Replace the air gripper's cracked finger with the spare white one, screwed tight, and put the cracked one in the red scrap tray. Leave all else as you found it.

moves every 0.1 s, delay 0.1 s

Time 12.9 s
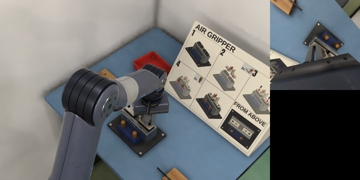C551 R513757426500600501405500469009e477648368

R500499497499445500500
R500499498499444500500
R501499498500445500500
R501499498500446501500
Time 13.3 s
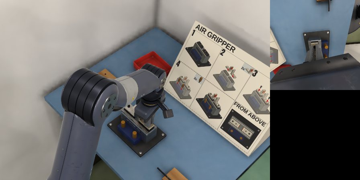C551 R513757426500600500449500414009e477648368

R501499498500446500500
R501499498500445500500
R501499499500445500500
R501499499500445500500
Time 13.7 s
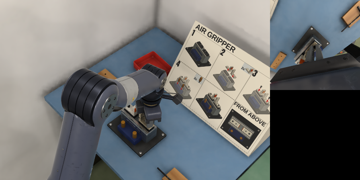C551 R513757425499600500529500404009e477648368

R501499499500457500500
R501499500500479500500
hold
hold
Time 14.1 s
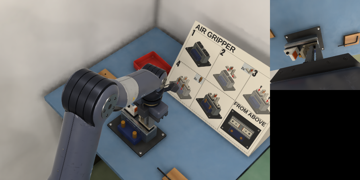C551 R513757425499600500571500429009e477648368

R501499500500523499510
R501500500500546499507
R501500499500556499500
R500500499500556499500
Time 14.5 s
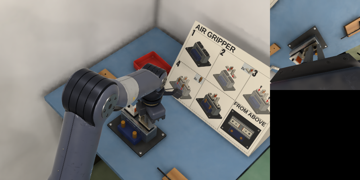C551 R513757425500600500524500403016e477648368

R499499499500555499500
R499499499500556499500
R500499499500556500500
R500500499500555500500
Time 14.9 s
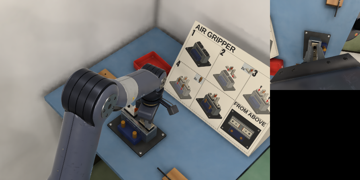C551 R513757425500600500445500417016e477648368

R500500499500556499500
R500499499500556499500
R500499499500556500500
R500499499500555500500
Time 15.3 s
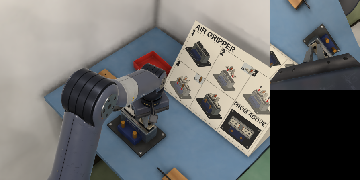C551 R513757425500600500401500485016e477648368

R500500499500556499500
R500500500500555499500
R500499499500555500500
R500499499501556500500
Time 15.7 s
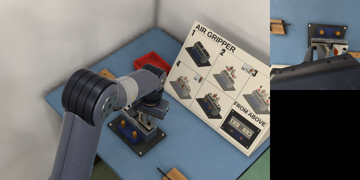C551 R513757425500600499423500564016e477648368

R500499499501555499500
R500500499500555500500
R500500499500555500500
R500499499500556500500
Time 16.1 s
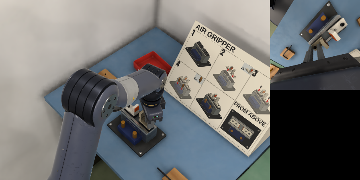C551 R513757425500600500496500600016e477648368

R500499500500555499500
R500500500500556499500
R500500499500555500500
R500500499500556500500
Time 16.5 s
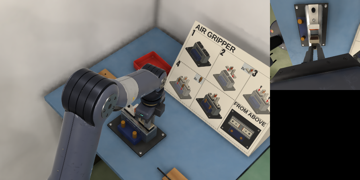C551 R513757425500600500563500578016e477648368

R500500499500556499500
R499500499500551499500
R500499499500532500500
R500499499500511500500
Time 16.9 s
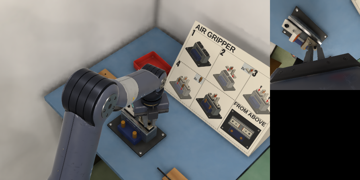C551 R513757425500600500599500512016e477648368

hold
hold
R500499499500500500484
hold
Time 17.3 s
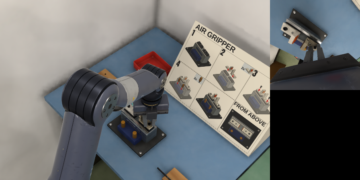C551 R513757425500600500600500508010e477648368

hold
hold
R500500499501496500500
R500500499501477500500
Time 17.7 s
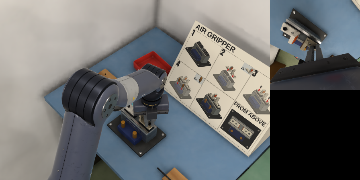C551 R513757425500600500600500508009e477648368

R500500499500456500500
R500500499500446500500
R499500499500445501500
R499499499500444501500
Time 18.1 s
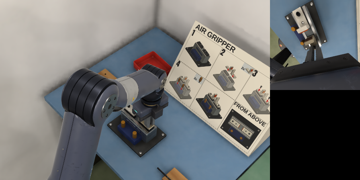C551 R513757425500600500568500574009e477648368

R499499499500444501500
R499499499500444501500
R499499499500444501500
R499499499500444500500
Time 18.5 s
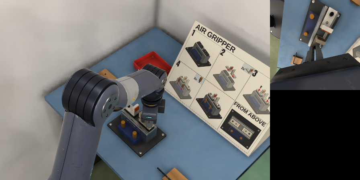C551 R513757425500600500501500600009e477648368

R499499499500445500500
R499500499500445501500
R499500498499444501500
R499500498499445500500
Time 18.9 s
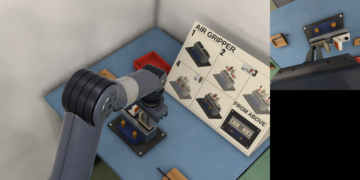C551 R513757425500600500427500568009e477648368

R499500498500445500500
R499500498500444501500
R500499498499445501500
R500499498499445501500
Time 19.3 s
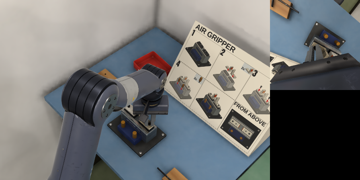C551 R513757426500600500400500492009e477648368

R500499498500444500500
R500499498500445500500
R500500498500444500500
R500500498500444500500
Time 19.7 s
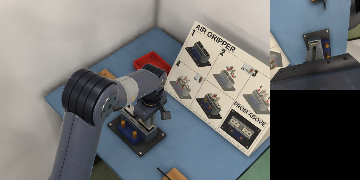C551 R513757425500600500448500414009e477648368

R500500498500445500500
R500499499500444500500
R500499499500444501500
R500499499500445501500
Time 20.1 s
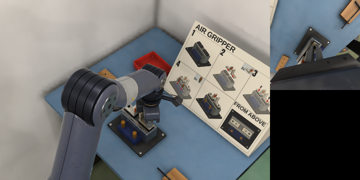C551 R513757425500600500518500402009e477648368

R500499499500448500500
R500499499500468500500
R500499499500488500500
hold
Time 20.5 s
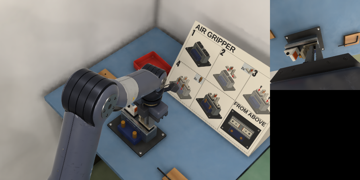C551 R513757425500600500571500430009e477648368

hold
R500500499500524500510
R500500499500547500507
R500500499500555499500
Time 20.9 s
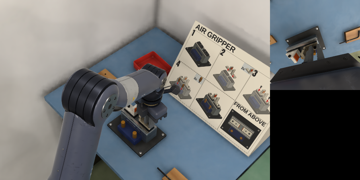C551 R513757425500600500552500415018e477648368

R500499499500555499500
R500499499500555500500
R500499499500556500500
R500500499500555499500
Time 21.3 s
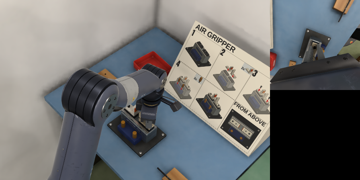C551 R513757425500600500463500407016e477648368

R500500499500556499500
R500499499500555500500
R500499500500556500500
R500499500500555500500
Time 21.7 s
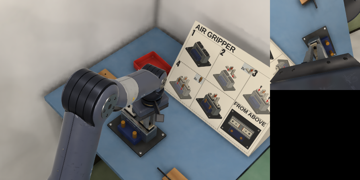C551 R513757425500600500406500465016e477648368

R500500499500556500500
R500500499500556499500
R500500499500555499500
R500499499500555500500
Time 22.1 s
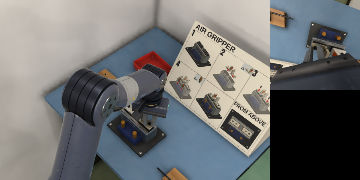C551 R513757425500600500411500546016e477648368

R500499499500555500500
R500499499500555500500
R499500499500556499500
R500499499500557499500
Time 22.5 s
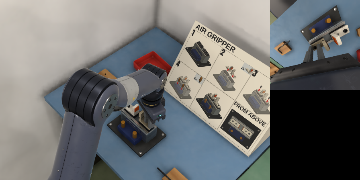C551 R513757425500600500465500594016e477648368

R500499499500555500500
R500500499501555500500
R500500499500556499500
R500500499500556499500
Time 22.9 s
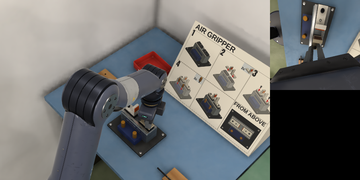C551 R513757425500600500555500583016e477648368

R500500500500555499500
R500499499500555500500
R500499499500552500500
R500499499500532500500
